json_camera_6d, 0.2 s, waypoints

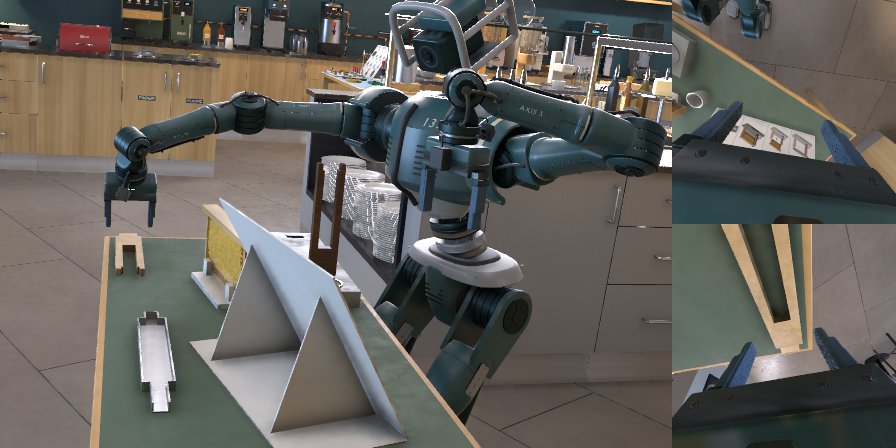R -476 -7 1881, -18 79 58, -96 -1 -28, 82. L 191 -19 1374, -8 96 26, 56 26 -79, 110. Base. Camera 598, 9 -96 -26
{"right": {"position": [-0.476, -0.007, 1.881], "rotation": [0.216, 0.610, -0.763, -0.960, -0.010, -0.280], "gripper": 0.082}, "left": {"position": [0.191, -0.019, 1.374], "rotation": [0.824, -0.083, 0.560, 0.561, 0.262, -0.785], "gripper": 0.110}, "base": [0.000, 0.000, 0.000]}

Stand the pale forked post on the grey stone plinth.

{"right": {"position": [-0.480, 0.007, 1.887], "rotation": [0.216, 0.608, -0.764, -0.959, -0.014, -0.283], "gripper": 0.082}, "left": {"position": [0.191, -0.019, 1.373], "rotation": [0.823, -0.070, 0.564, 0.561, 0.263, -0.785], "gripper": 0.110}, "base": [0.000, 0.000, 0.000]}
